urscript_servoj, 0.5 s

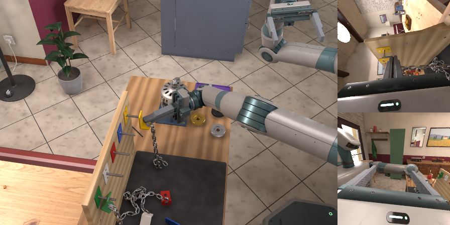R joints 59 35 -1 126 -51 74 4, 383 -132 538, -16 98 -7, 98 15 -13, 128. L joints 99 -13 -135 63 -139 100 35, 844 53 257, 75 66 1, 0 1 -100, 3. Torso joints 729. Base. Camera 608 865 1203, 13 -67 -73, -98 -19 0
servoj([1.0301, 0.6102, -0.0098, 2.2033, -0.8936, 1.2954, 0.0622]) # right
rq_move(0) # right
servoj([1.7332, -0.2241, -2.3509, 1.0936, -2.4197, 1.7500, 0.6129]) # left
rq_move(249) # left
set_torso([0.729])
set_base([0.000, 0.000, 0.0000])

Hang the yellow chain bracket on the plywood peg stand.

servoj([1.7142, -0.2356, -2.3599, 1.0205, -2.4292, 1.7065, 0.5811]) # left
rq_move(255) # left
set_base([0.000, 0.000, -0.0002])
